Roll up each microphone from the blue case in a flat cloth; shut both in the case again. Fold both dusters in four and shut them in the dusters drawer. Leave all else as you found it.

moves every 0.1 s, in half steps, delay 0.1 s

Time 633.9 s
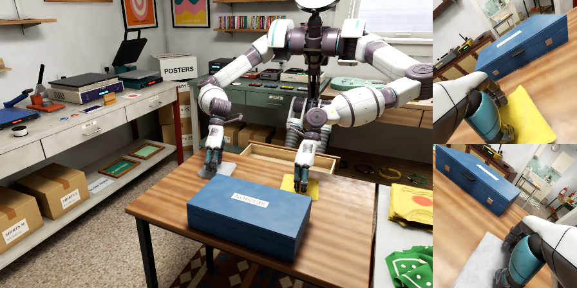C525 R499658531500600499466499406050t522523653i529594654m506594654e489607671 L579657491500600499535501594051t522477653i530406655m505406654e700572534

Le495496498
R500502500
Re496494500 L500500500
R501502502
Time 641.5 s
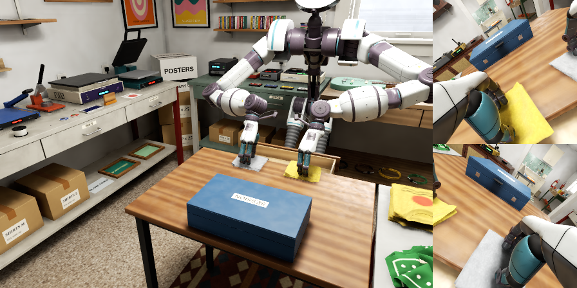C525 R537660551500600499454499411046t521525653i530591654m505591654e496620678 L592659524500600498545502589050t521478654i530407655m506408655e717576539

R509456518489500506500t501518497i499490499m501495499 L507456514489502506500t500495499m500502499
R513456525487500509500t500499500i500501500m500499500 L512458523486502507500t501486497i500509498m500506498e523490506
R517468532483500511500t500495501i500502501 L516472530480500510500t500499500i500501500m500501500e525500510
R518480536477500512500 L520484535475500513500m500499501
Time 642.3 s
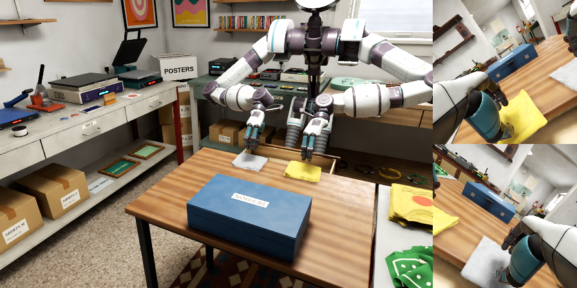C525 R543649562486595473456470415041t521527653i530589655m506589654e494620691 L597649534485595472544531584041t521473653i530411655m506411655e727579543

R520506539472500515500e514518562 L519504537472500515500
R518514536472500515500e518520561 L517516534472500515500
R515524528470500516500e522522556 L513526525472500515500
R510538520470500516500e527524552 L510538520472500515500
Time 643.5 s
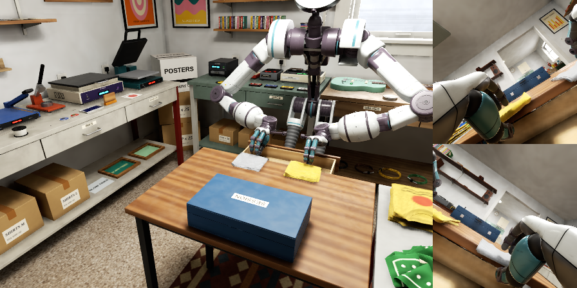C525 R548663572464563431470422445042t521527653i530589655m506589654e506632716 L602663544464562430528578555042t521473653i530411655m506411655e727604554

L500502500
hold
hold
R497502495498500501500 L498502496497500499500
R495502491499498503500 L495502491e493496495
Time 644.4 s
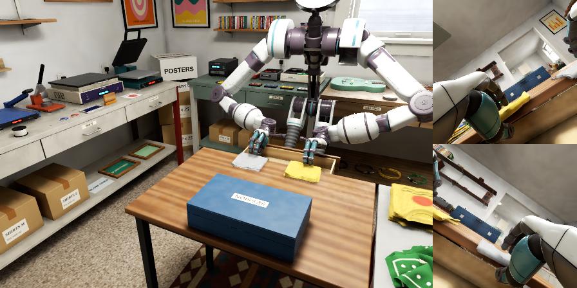C525 R546664568464561430472421445042t521527653i530589655m506589654e507633715 L600664541464561430529579554042t521473653i530411655m506411655e725604554

R485498476 L487496475e494494492
R489500479 L489498479e495494494
R490494480 L491494482
R493492486 L494494488
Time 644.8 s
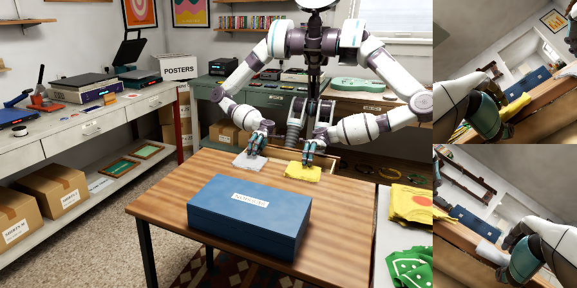C525 R544664564464561430472421445042t521527653i530589655m506589654e506633712 L598664536464561430528579554042t521473653i530411655m506411655e724603552

R496492493 L496494493
R498492496 L497490495
R500494500
hold
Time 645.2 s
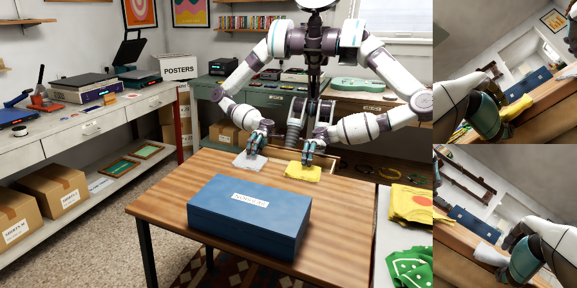C525 R543662562464561430472421445043t521526653i530589655m506589654e506633711 L597662534464561430528579554042t521473653i530411655m506411655e723602552

hold
Rt500501500
hold
Ri500495500m500497501 L501500502t500496500i500504500m500504500
R501500502499502498500i500494500m500496501 L502500504t500494500i500505500m500506500
Ri500494500m500495500 L502500504i500505500m500506500
R504502503i500494500m500494500 L502500504t500495500i500505500m500506500
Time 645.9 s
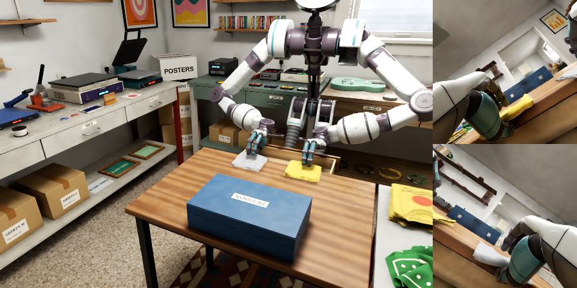C525 R543662563464561430472421445039t521526653i530585655m506587655e506633711 L597662535464561430528579554035t521470653i530414655m506415655e724602552

Ri500494500m500494500 L502500504t500496500i500505500m500506500
R502502504i500493500m500494500 L502502504t500496500i500505500m500506500
R502500504i500493500m500494500 L502502504t500495500i500505500m500506500
R503502505i500493500m500494500 L502502504t500495500i500506500m500506500
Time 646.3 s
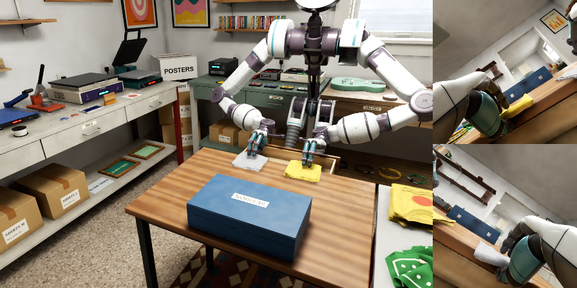C525 R543662563464561430471421446031t521527653i530577655m506579655e507633711 L598662535464561430528579554023t522465653i530420655m506422655e724602552

Ri500493500m500494500 L502500504t500495500i500506500m500506500
R502500504t500499500i500493500m500494500 L502500504t500495500i500506500m500506500
R502500504i500493499m500494499 L503500505t500495500i500506500m500506500
Ri500492499m500494499 Lt500495500i500506500m500506500
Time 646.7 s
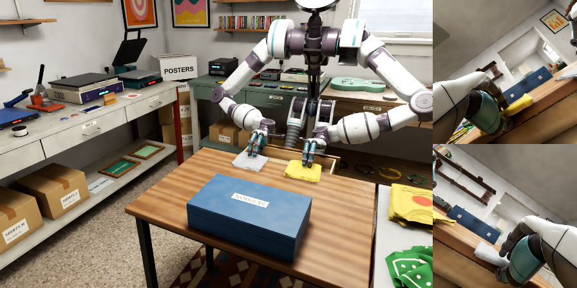C525 R544662564464561430471421446023t521527653i530569655m506572655e507633712 L598662536464561430528579554009t522459653i530428655m506430655e724603552

R502502504i500494499m500494500 L502502504t500495500i500506500m500506500
R502502504 L502502504t500494499i500507499m500506499
R503502505m500495500 L503502505t500493500i500507499
Rt500509499i500496499m500499499 Lt500493498i500506498
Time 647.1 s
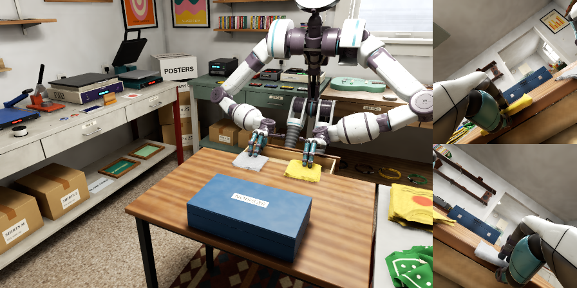C525 R544663565464561430471421446016t521526653i530561655m506565655e507633712 L598662537464561430528579554001t522456654i530433656m506435656e724603553

R502502504t501519497i499490496m500496498 L502502504t501483494i499512495m501508496
Rt502526494i499485494m501494497 Lt502473490i499518493m501511495
Rt502523494i499487494m501493497 L500502500t503471489i499520492
Rm501494497
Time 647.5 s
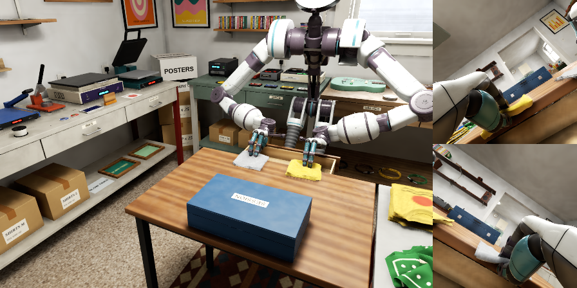C525 R545662565464561430471421446001t522537652i530557653m506560653e507633713 L599662538464561430528579554000t522455654i530435655m506438655e725603553

Rt502520494m500494498
Rt502520494m500493498 Li493515493
Rm500493497
Rt502521494
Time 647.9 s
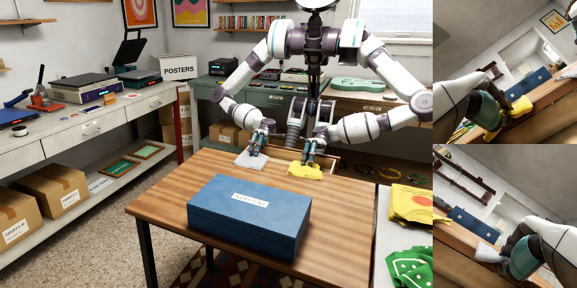C525 R545662565464561430471421446000t521540652i529559654m506559654e507633713 L599662538464561430528579554000t522454654i535438655m506439655e725603553

Li496517493m501509495
hold
hold
Li497518492
hold
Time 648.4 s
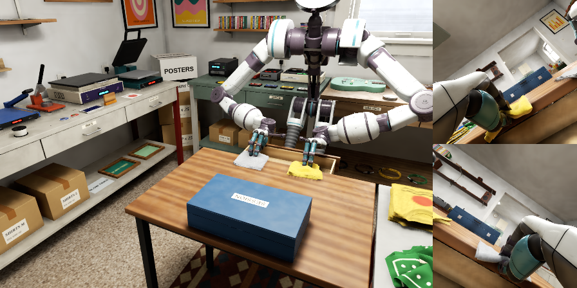C525 R545662565464561430471421446000t521540652i529560654m505559654e507633713 L599662538464561430528579554000t521454654i531436655m506439655e725603553

R499504503 L501500502503500501500
R503504505504500500500 L504500507
R506504512506500499500 L505498513504500498500e501494497
R509504518508500498500 L506498517505500497500
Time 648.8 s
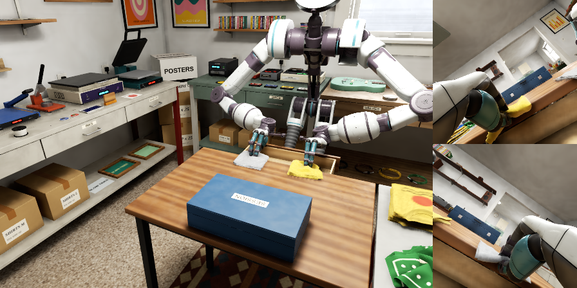C525 R545662566464562431471422445000t521541652i529560654m505559654e507633713 L599662539464562430528578555000t520454654i525434655m506439655e725603553

R511502521507498496500e491490509 L507498521507500496500
R514502522509498495500e490490507 L508504525511500494500
R515504521511500494500e494494505 L509504527511500494500
R516506519512500494500 L508504525512500494500
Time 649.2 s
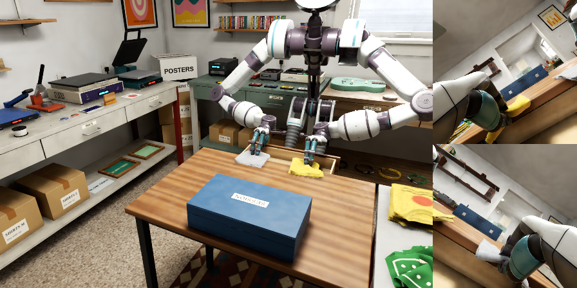C525 R548663571466567434470426440000t521541652i529560654m505558653e505632715 L601663543466567434531574560000t521454654i526434655m506439655e726603553

R515508519512500494500 L509508522512500494500
R512510519514500493500 L507510519514500493500
R510514515514500493500 L506516517516500492500
R509516513516500492500 L506516515516500492500
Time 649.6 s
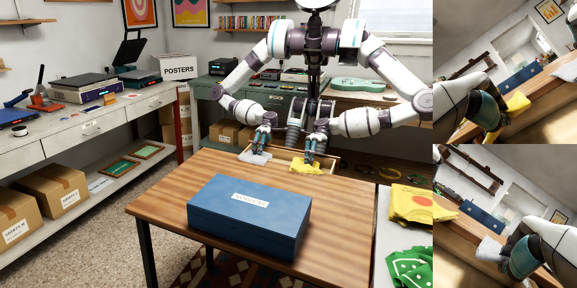C525 R551665575469574441467433434000t521541652i529560654m505558653e505631716 L603665548469574440534567566000t521454654i526434655m506439655e728602554

R509518513516500492500 L506518515516500492500e500492496
R508516512516500492500 L506518515516500492500
R507516510516500492500 L503516514514500493500
R506512508512500494500 L503512510512500494500
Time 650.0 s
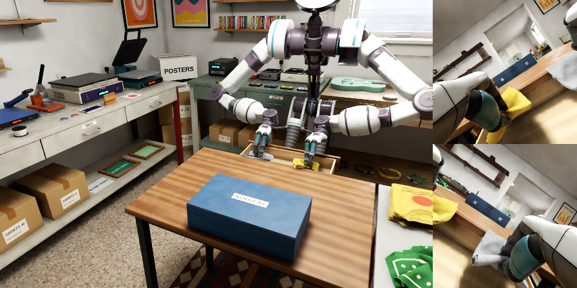C525 R553669578473582449463442427000t521541652i529560654m505558653e505631716 L604669551473582449537558573000t521454654i526434655m506439655e728601553

R505508506509500495500 L501508506509500495500
L502504504
R501502502
hold
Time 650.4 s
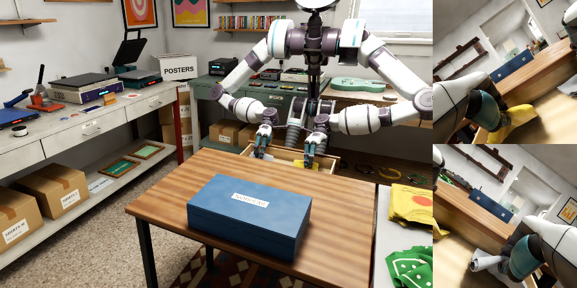C525 R554671579476585453462447424000t521541652i529560654m505558653e504631715 L604670553475585453539553575000t521454654i526434655m506439655e728601553

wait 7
R500502500502500499500 L501502502502500499500
R501504502504502498500 L501504502504500498500
R503506505505502497500 L503506505507500496500
R506510508509500495500 L504510507509500495500
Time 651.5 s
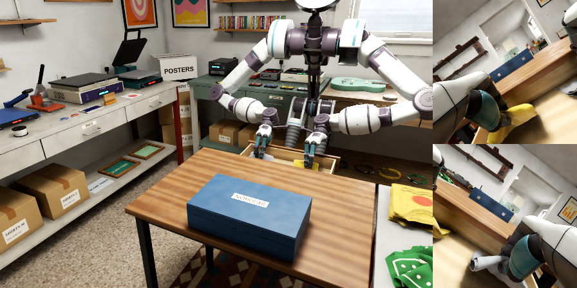C525 R554671579476586454461448424000t521541652i529560654m505558653e504631715 L605671553476585454539552576000t521454654i526434655m506439655e728601553

R507512510511500494500e493494495 L505512509511500494500
R505514509512500492500 L506516511512500494500
R505514509512500492500 L505516509512500494500
R505516509512500494500 L505518509512500494500e497494495
